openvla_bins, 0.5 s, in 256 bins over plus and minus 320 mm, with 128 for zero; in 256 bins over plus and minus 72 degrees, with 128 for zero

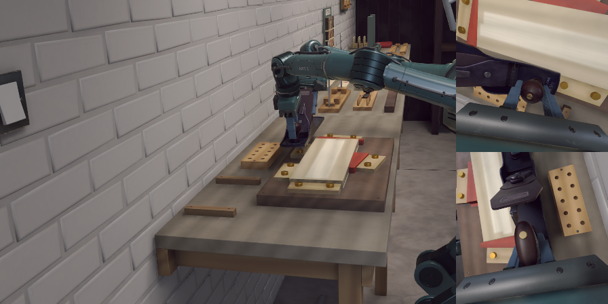R 266 -136 1870, -6 99 -15, -95 -1 31, 24. L 193 -62 1663, 17 86 47, -25 50 -83, 39. Base. Camera 523, -6 -96 -27

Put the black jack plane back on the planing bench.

128 128 128 128 128 128 0 128 128 128 128 128 128 0 128 105 128
